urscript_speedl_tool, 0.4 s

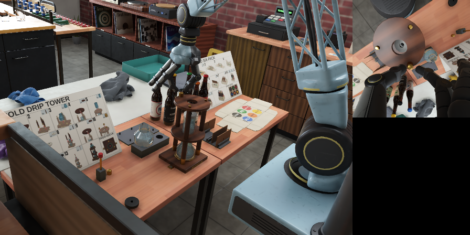R 66 453 1134, -2 100 0, -96 -2 -28, 22, tips 0 -24 176, 30 115 165, 0 21 178, -30 116 164. Base. Camera 772, 5 46 89, 99 -10 0

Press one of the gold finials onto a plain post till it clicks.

speedl(in_tool([0.000, 0.000, -0.003, 0.00, 0.00, 0.00]), a=5)
rq_move(241)
set_thumb([0.000, 0.015, 0.000])
set_index([0.000, 0.000, 0.000])
set_middle([0.000, -0.015, 0.000])
set_ring([0.000, 0.000, 0.000])
set_base([0.000, 0.000, 0.000])
